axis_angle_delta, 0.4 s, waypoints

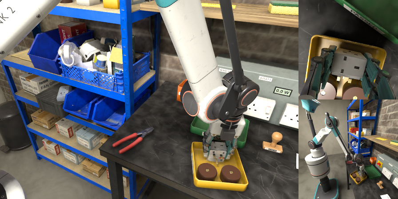R 576 -338 -12, 16 6 -99, 35 -94 0, 55. Camera 28 -362 493, 75 38 -54, 46 -89 2

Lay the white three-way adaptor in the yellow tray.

position: 0.0 -0.1 -0.3; rotation: 0.81 0.59 -0.03 0.1; gripper: 7.7
